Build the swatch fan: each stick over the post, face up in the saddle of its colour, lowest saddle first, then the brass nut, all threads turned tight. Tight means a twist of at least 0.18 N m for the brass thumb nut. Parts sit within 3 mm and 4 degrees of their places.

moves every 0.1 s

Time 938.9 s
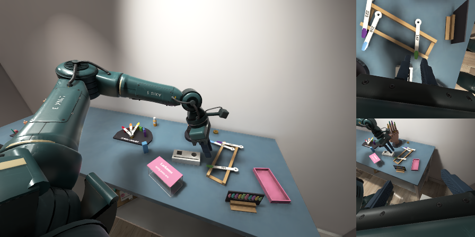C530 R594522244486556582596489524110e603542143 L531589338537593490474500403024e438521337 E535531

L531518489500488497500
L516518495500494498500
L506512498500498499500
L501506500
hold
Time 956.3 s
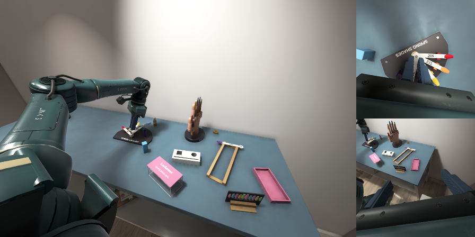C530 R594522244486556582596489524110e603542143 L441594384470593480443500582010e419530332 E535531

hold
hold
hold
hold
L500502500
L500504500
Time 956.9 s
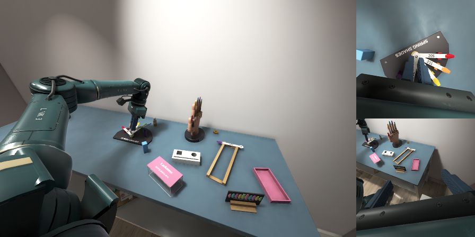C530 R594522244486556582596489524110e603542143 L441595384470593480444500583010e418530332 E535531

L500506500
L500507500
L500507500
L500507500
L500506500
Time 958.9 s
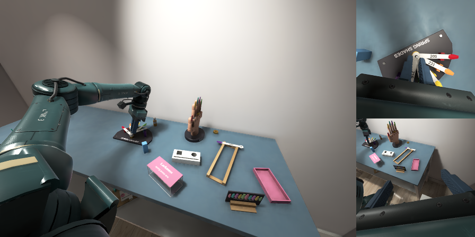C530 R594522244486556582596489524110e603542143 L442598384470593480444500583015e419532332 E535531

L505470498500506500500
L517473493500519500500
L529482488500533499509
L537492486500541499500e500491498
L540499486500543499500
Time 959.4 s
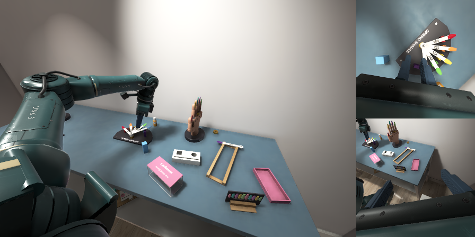C530 R594522244486556582596489524110e603542143 L453586380466594495484500599024e417527331 E535531

L542500485500543499500
L544499484500543499500
L546498484499543499500
L547497484499542499500e513491504
L548496483499541499500e515489504
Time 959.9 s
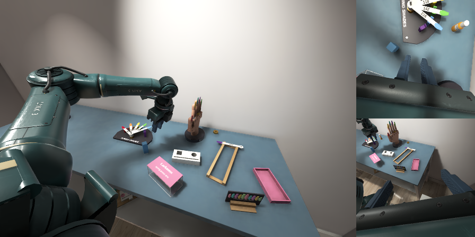C530 R594522244486556582596489524110e603542143 L477586371474594520560500580024e422524332 E535531

L549494482499541499500
L550494482499542499500
L551495483499542500500
L550496485499542500500
L550496488498542500500e522494505
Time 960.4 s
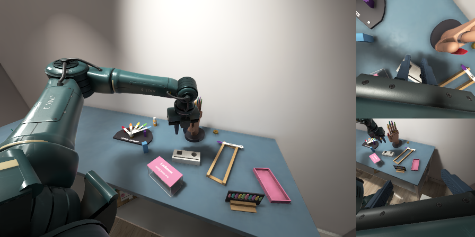C530 R594522244486556582596489524110e603542143 L504583362495595531599500514024e433520336 E535531

L548498491498542500500e522496505
L548499494499543500500e522499505
L546502497499544500500e522505506
L545503501499544500500e523507506
L543505505499544500500e525510506
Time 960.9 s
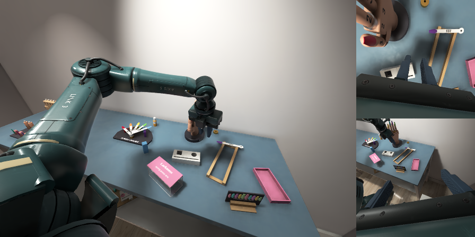C530 R594522244486556582596489524110e603542143 L530583360518596523579500438024e446521339 E535531

L541506507500545500500e527511505
L540508509500545500500
L539508511500544501500
L537510512500544501500
L535512511500543500500
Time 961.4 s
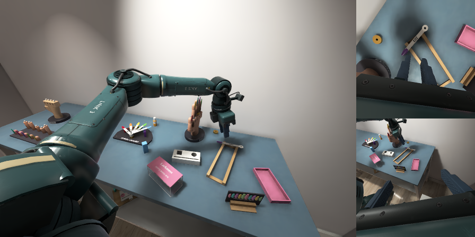C530 R594522244486556582596489524110e603542143 L551587365527596502508500400024e465529341 E535531

L529518509500536500500
L522521508501527500500
L512518505501515500500
L504512502
L500506501
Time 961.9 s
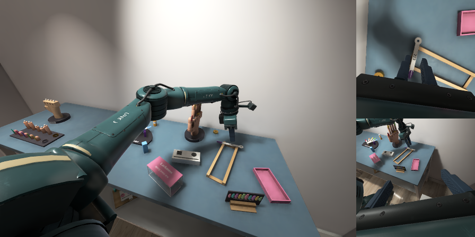C530 R594522244486556582596489524110e603542143 L561596368526596490468499405024e480538338 E535531

hold
hold
hold
hold
L500503500500500500495
L500506500
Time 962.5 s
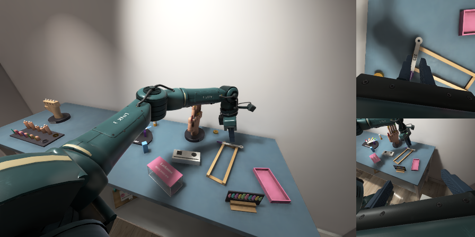C530 R594522244486556582596489524110e603542143 L561598368526596491468500405019e480538338 E535531

L500512500
L500515500
L500514500
L501511500
L500507500
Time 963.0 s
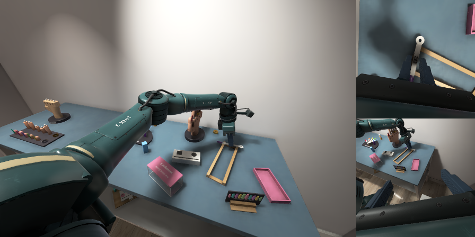C530 R594522244486556582596489524110e603542143 L561604368526596491468500405019e481542338 E535531

L500504501
hold
hold
hold
L500500500500500500481
hold
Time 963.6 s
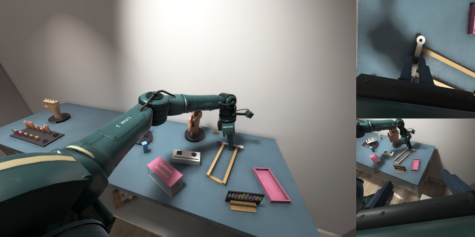C530 R594522244486556582596489524110e603542143 L561605368526596491468500405011e481542338 E535531

hold
hold
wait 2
L500495499
L500488499
L499476500
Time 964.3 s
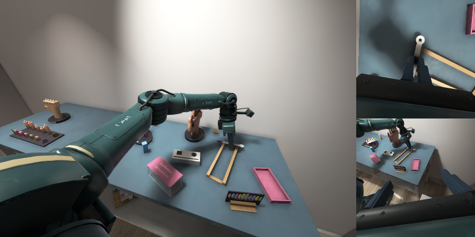C530 R594522244486556582596489524110e603542143 L561603368526596491468500405010e480541338 E535531

L496469498500497500500
L484470492500486500500
L469476486500474500500
L459484482500465500500e444475506
L454492478500460500500e445477501
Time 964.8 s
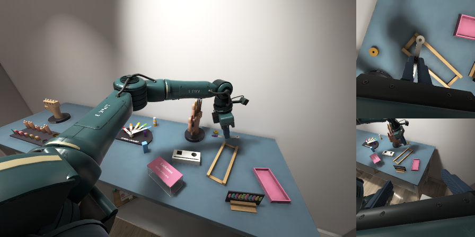C530 R594522244486556582596489524110e603542143 L550589363528596501501501400010e463530341 E535531

L452497477499458500500e449481497
L451498478499458500500
L450498481499458500500
L449498484499457500500
L449498490499456501500
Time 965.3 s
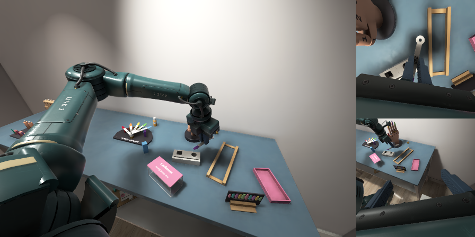C530 R594522244486556582596489524110e603542143 L523587352520596520571499430010e438523338 E535531

L449499495500456501500
L448501503500456501500e471500490
L448502510500456501500e473502490
L449502519499457501500e474506490
L450503526500458500500e475509490
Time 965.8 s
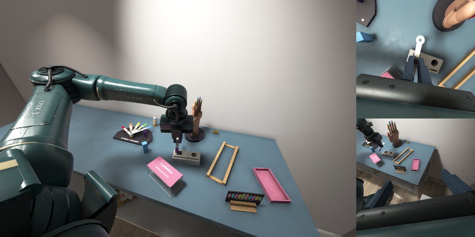C530 R594522244486556582596489524110e603542143 L496587355499596528600500503010e422524332 E535531

L452504532500459500500e481509492
L454504534500460501500
L456504534500459501500
L458503533500458500500
L460502530500458500500
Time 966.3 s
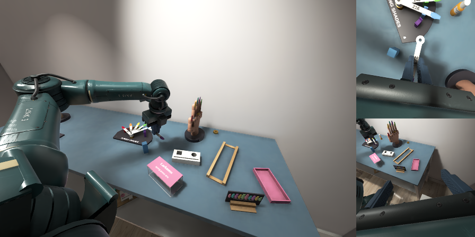C530 R594522244486556582596489524110e603542143 L471589372481596519569500572010e414529329 E535531

L463502526500457500500
L466501522501456501500e504498502
L469502518501457501500
L476506514501463500500
L481512511500471500500
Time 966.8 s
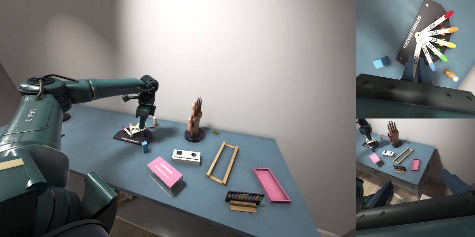C530 R594522244486556582596489524110e603542143 L453591383473596500498500600010e415530330 E535531

L489511507500483500500
L497508502500494500500
hold
hold
hold
L500501500
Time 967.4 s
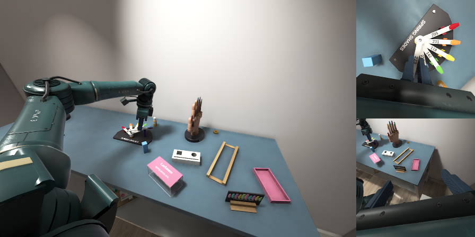C530 R594522244486556582596489524110e603542143 L451594384473596496483500599010e416531331 E535531

L500502500501500499500
L500504500501500498500
L500505500501500497500
L500507500
L500507500500500498500
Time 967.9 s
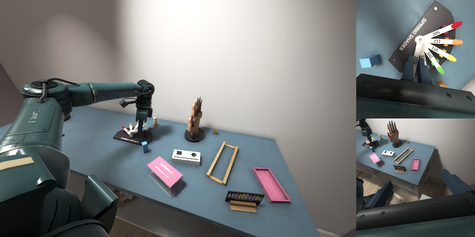C530 R594522244486556582596489524110e603542143 L451597384476597497483499598010e415532330 E535531

L500506500
L500505500500500499500
L500504500
L500503500
hold
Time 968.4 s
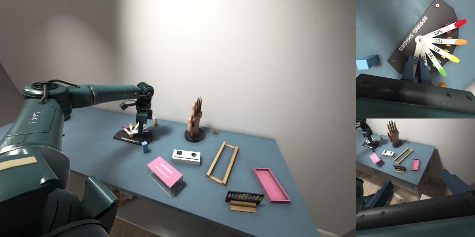C530 R594522244486556582596489524110e603542143 L451599384477597497483499599010e415533330 E535531

L500502500500500499500
hold
hold
L500502501
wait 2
L500502499
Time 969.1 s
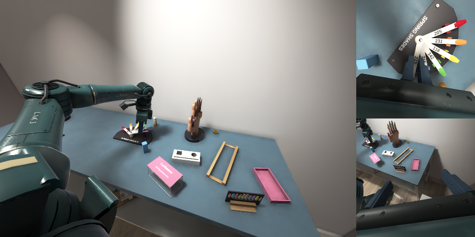C530 R594522244486556582596489524110e603542143 L451599385477597497483499598010e415533330 E535531

L500503500500501500500
L500503500500500501510
L500503500500500501505
hold
L500501500
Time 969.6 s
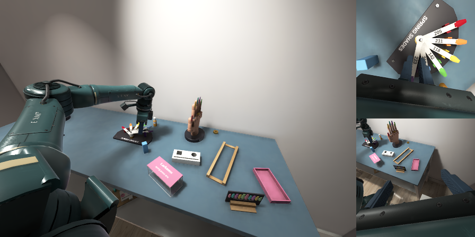C530 R594522244486556582596489524110e603542143 L451599384476597497483499599015e415533330 E535531

hold
hold
hold
L500496500
L500490500
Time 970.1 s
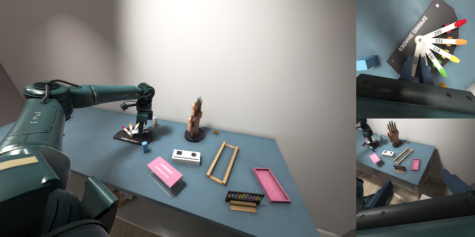C530 R594522244486556582596489524110e603542143 L451599385476597497483499599015e415533330 E535531

L501479499
L504471497500502500500
L517470488500510501500e501487498
L531476477499519502527
L541484470500525503500
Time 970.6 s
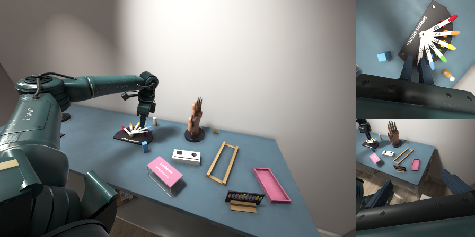C530 R594522244486556582596489524110e603542143 L456587381475597499493499600015e415528330 E535531

L546491468500527504500
L550495469500528504500
L553497472501527504500
L556499477501525503500e540484512
L559500482501523503500
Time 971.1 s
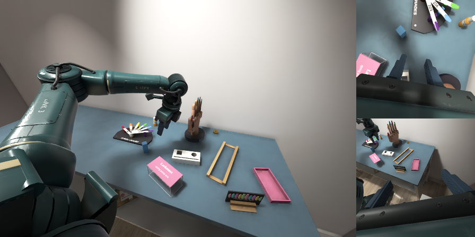C530 R594522244486556582596489524110e603542143 L486583364472595516546499589042e429522335 E535531

L562501487502521503500
L563503493502520503500
L563504500503519503500
L562505507503519503500
L559507517503521503500
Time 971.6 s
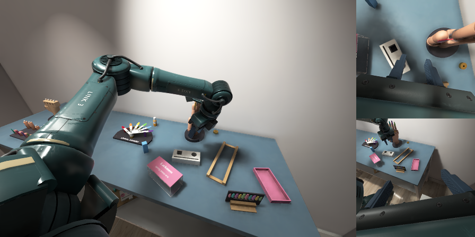C530 R594521244486556582596489524110e603542143 L516584361474592529573500568042e460519339 E535531

L555508528504523502500e545507496
L547509539504525501500e536510496
L539510547504525501500e528515497
L533512551504524501500e523518497
L528513549504522500500
